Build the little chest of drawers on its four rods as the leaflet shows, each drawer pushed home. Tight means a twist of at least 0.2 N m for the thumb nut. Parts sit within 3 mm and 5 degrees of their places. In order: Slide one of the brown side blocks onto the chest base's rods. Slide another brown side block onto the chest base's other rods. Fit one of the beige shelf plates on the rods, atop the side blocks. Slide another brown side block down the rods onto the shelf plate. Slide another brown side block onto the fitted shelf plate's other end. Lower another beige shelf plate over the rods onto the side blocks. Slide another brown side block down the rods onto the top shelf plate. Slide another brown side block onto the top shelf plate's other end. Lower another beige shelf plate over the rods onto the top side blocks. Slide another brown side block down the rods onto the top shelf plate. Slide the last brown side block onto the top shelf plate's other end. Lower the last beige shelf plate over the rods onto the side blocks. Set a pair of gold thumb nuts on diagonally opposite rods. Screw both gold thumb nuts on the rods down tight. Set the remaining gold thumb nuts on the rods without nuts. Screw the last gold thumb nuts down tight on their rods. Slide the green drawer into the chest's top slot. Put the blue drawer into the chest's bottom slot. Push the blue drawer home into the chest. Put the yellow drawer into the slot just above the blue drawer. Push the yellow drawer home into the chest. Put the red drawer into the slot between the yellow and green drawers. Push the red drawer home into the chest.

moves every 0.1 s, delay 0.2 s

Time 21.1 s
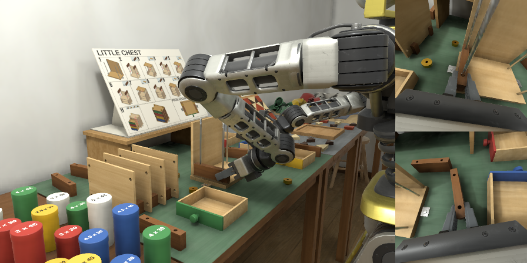C514 R548594537436573524536500593017e652541539 L516590476432553551560500580023e502517425

hold
hold
hold
L504497496e498506494
R500499500 L509491492e496508490
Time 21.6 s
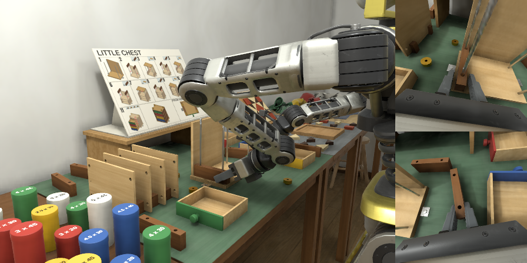C514 R548594537436573524536500593017e652541539 L516590476432553551560500580034e502517425

R500495499 L512481490e497502493
R500488498 L512470491e497491497
R499477495500502500500 L506458496e495477497
R497465490500503500500 L497448502e492466492
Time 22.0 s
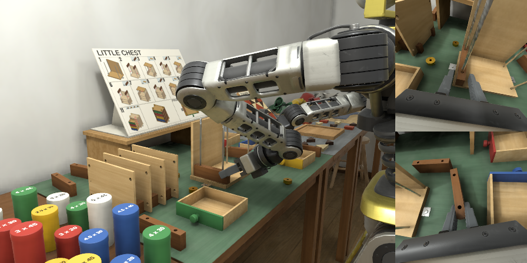C514 R548592536436573524536500593017e652540539 L521582472432554551560500580034e500517422

R495456483500504500500 L491443506499499500500
R493452479500505500500 L490441507e494449487
R493450478500506500500 L489441508
R492449478500506500500 L488443508499500500500
